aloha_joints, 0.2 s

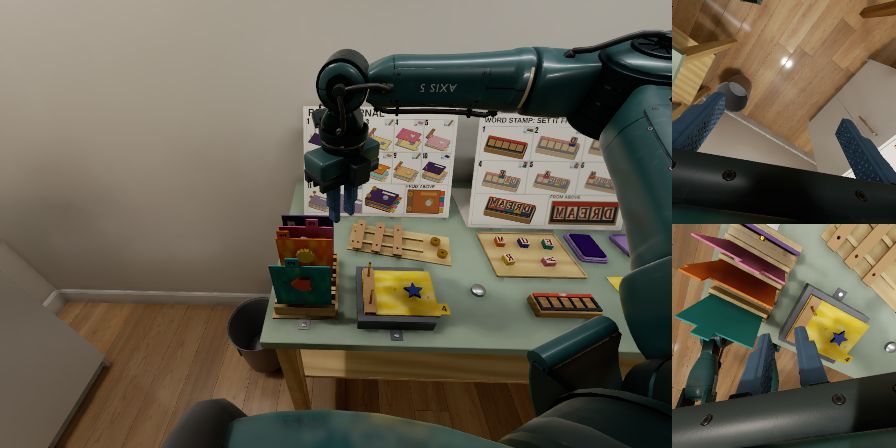R joints 107 43 -102 103 -78 87 41, 456 -183 230, 1 0 -100, 29 -96 0, 22. L joints 0 125 27 111 -47 98 -147, 321 329 415, 0 0 -100, 0 100 0, 110. Torso joints 406. Base. Head -22 42. Camera 107 -31 541, 69 -28 -67, -37 -93 0
[0.006, 2.175, 0.477, 1.946, -0.828, 1.719, -2.558, 1.00, 1.870, 0.755, -1.778, 1.798, -1.368, 1.520, 0.722, 0.20, 0.406, 0.000, 0.000, 0.000, -0.383, 0.732]

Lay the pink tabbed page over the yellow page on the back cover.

[0.006, 2.175, 0.477, 1.946, -0.828, 1.719, -2.558, 1.00, 1.849, 0.706, -1.760, 1.736, -1.372, 1.526, 0.538, 0.20, 0.406, 0.000, 0.000, 0.000, -0.383, 0.732]
